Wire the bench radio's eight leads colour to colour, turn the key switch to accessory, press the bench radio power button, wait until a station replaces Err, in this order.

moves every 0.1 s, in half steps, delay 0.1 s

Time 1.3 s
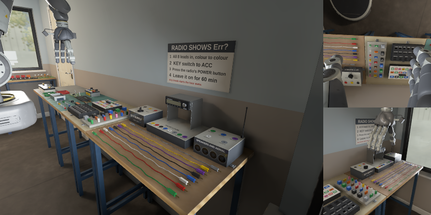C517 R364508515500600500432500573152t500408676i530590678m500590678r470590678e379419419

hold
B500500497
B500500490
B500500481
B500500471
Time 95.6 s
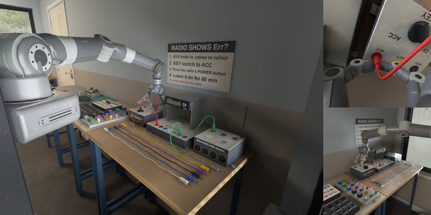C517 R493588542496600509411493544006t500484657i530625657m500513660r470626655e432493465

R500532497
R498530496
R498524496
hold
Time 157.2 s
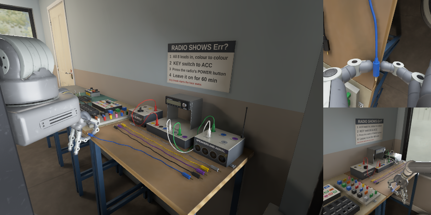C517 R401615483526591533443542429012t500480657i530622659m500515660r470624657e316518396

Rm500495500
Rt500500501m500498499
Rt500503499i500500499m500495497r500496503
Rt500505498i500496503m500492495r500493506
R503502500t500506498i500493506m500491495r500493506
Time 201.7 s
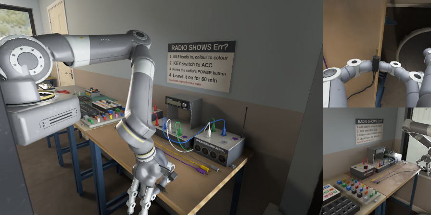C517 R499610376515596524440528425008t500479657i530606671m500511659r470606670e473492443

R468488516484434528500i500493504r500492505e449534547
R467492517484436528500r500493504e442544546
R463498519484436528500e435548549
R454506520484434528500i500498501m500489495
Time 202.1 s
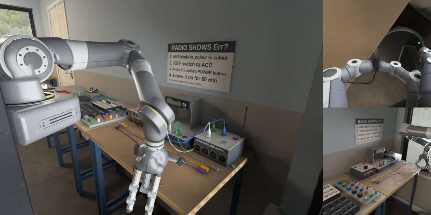C517 R491608379488598514475510404008t500480657i530599675m500511659r470598675e464499451

R449516521482434527500
R446524521482436527500
R449524521485438526500
R462526516487446523500
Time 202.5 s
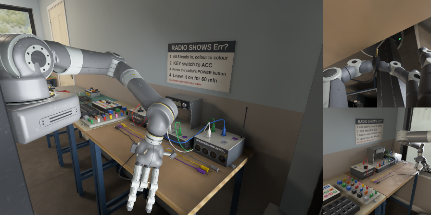C517 R480611383467594489525497403007t500480657i530598675m500510660r470597676e445511460

R483526512488458519500e437550513
R497520510493474512500e466536504
R501508506498490506500
hold
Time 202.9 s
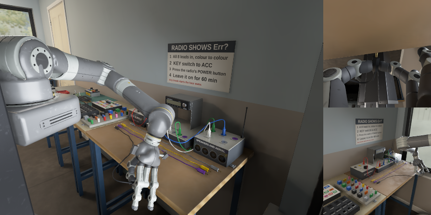C517 R476616385462588472551495414007t500480657i530598675m500510660r470597676e431521463

hold
hold
R508502506504500495500
R516502509504500491500
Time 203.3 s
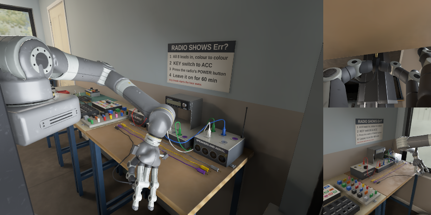C517 R476616385462588473551495414007t500480657i530598675m500510660r470597676e431521463

R517490508500498487500
R514480505497494485500
R514478508495494484500
R514480511494494485500
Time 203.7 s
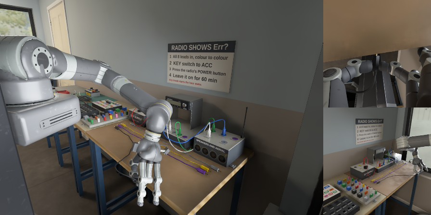C517 R480613387473592471553489416007t500480657i530598675m500510660r470597676e424520465

R516482512493496487500
R515484514493496487500
R513488515494496485500
R512492514495496486500
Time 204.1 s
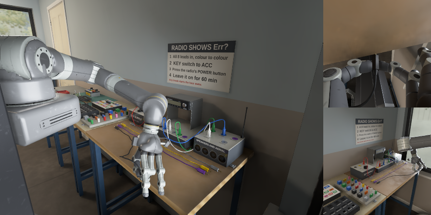C517 R484610390484592465554479418007t500480657i530598675m500510660r470597676e415520466

R508494509497496490500
R504492505
R500482503500504500500
R500468507502510501500e508480503
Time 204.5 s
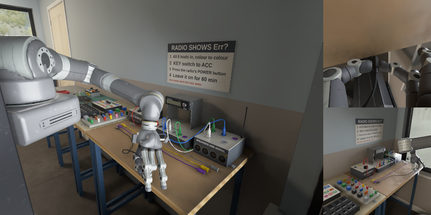C517 R485607391488593464553475419007t500480657i530598675m500510660r470597676e411520466

R502454524503526500500
R506442542504542501500
R513434555506554502500
R515430562507562500500
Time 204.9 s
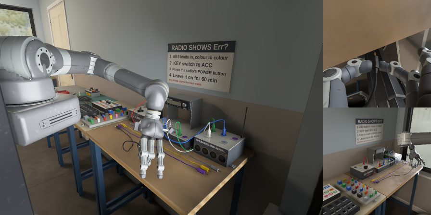C517 R486595400479594472527478406007t500480657i530598675m500510660r470597676e418504467

R513428565509564502500e547398488
R512430567509564502500
R513438568509564502500
R514446574509564502500
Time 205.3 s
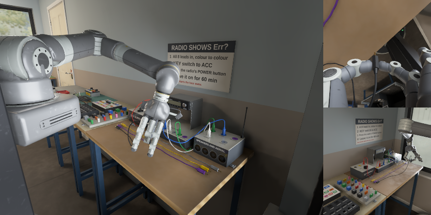C517 R489580416469595491479484404007t500480657i530598675m500510660r470597676e426481464

R514460581509562502500
R513474588509562502500e509440479
R512482590509564502500e502452481
R512484593509564502500e496454482
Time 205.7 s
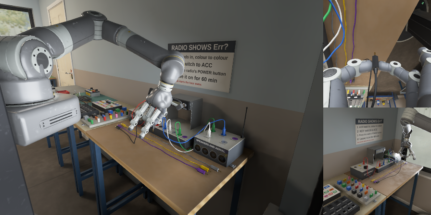C517 R491573432469595509441488420007t500480657i530598675m500510660r470597676e428470460

R512484593509564502500e487458485
R512486593508564499500
R511486594508564499500
R508486594510564500500
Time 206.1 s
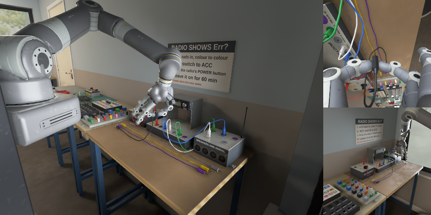C517 R495569456480593530407492463007t500480657i530598675m500510660r470597676e423458456

R511486594510562500500e457482497
R513490595507558500500
R513506595506546499500
R514526594504530498500
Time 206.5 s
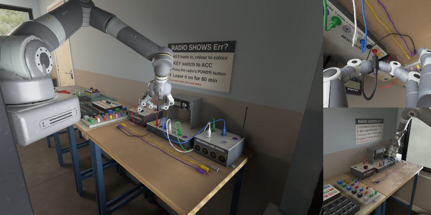C517 R497567475493591540400492501007t500480657i530598675m500510660r470597676e417456455

R516550578501514498500e499548524
R516568558e515560527
R511578531501500498500e520558523
R507576510e518552519
